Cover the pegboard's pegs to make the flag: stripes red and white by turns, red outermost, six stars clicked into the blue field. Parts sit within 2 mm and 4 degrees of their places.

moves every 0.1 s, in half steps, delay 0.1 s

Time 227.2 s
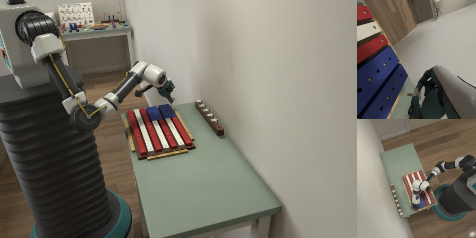C529 R481647555549585517469498595005t518533606i518561608m506545562r490543555l478542550e407626479

R470528528
R485528511
hold
R498500502
hold
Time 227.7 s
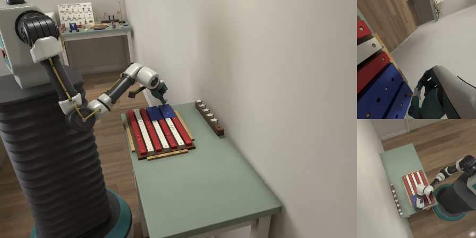C529 R474652562547586518469497595005t518533606i518561608m506545562r490543555l478542550e398631489

hold
hold
hold
R500498502
hold
hold
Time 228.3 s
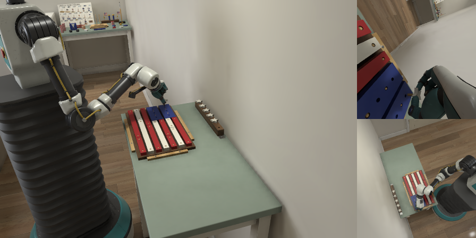C529 R474652562547586518469497595005t518533606i518561608m506545562r490543555l478542550e398631489

hold
R500498498500498494500
R500500496499496492500
R498502498500498494500
R498504500
R498506502
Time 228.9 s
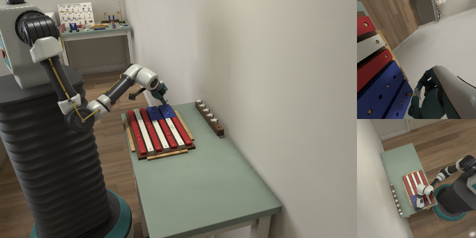C529 R474653561550584519467499594005t518533606i518561608m506545562r490543555l478542550e397631488

R498506500
hold
Rt500511494i503487492r500501500
R500498502t500510495i503488493
hold
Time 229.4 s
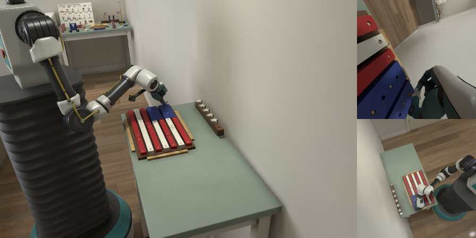C529 R474654561550584519467499594005t518533606i519561608m506545562r490543556l478542550e397631488

Ri501488493
R498500502
R498510502
R498522502
R498518500t502511494i503487492
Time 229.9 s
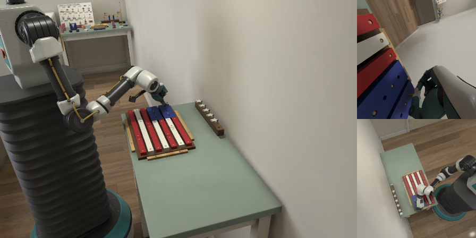C529 R474656561551584519467499594005t517533606i518561607m506545562r490543556l478542550e396631488

Rt502514493i503484491
Rt502517491i503482489
Rt502519489i503480487
Rt503522487i503478485
Ri503477484
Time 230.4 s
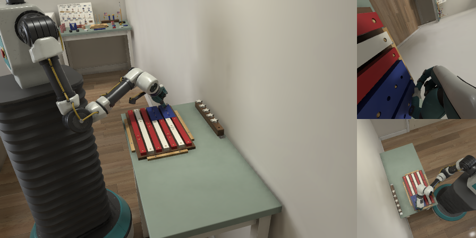C529 R474657561550584519467499594005t517533606i519561607m506545562r490543556l478542550e396632488

R500498504t503518490i504481488
R500496504t502514492i503484491
Rt502510495i502488494
Rt501508496i501490495
Rt501504498i500494497
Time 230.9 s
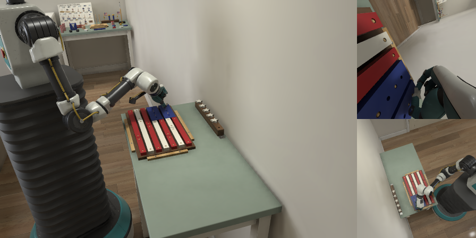C529 R474657561550584519467499594005t518533606i519561607m506545562r490543556l478542550e396632489

Rt500500499i500497498
Ri500497499
R500498502t499500500i500499500
Rt500499500i500501500
Rt500497500i500503500
